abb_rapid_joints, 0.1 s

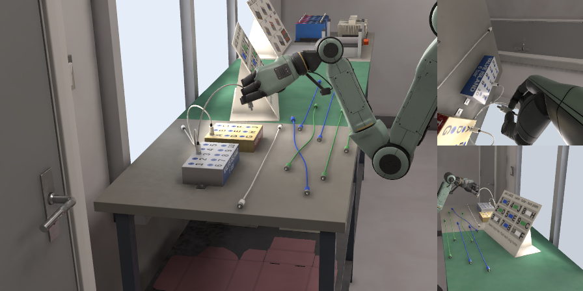R joints 10 13 141 25 -90 -79, 609 -17 176, 77 -34 -53, 43 90 4, 0, tips 23 42 128, 25 67 130, 8 54 76, -13 51 67. Torso joints 574. Base. Camera 274 1637 673, 23 -91 -35, -97 -23 -4
MoveAbsJ [9.9,12.7,141.1,24.5,-89.8,-78.7], vmax, fine, tool0;
g_MoveTo 0.0;
Set_thumb [23.3,41.7,128.4];
Set_index [25.4,66.9,130.3];
Set_middle [7.9,53.7,76.2];
Set_ring [-13.4,51.5,67.4];
Set_torso [573.8];
Set_base [0.0,0.0,0.0];

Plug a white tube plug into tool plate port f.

MoveAbsJ [19.2,14.6,135.1,40.4,-89.2,-88.2], vmax, fine, tool0;
Set_thumb [25.0,58.4,118.9];
Set_index [27.7,51.6,120.9];
Set_middle [7.9,53.8,76.1];
Set_ring [-13.4,51.6,67.4];
Set_base [0.1,0.0,0.0];
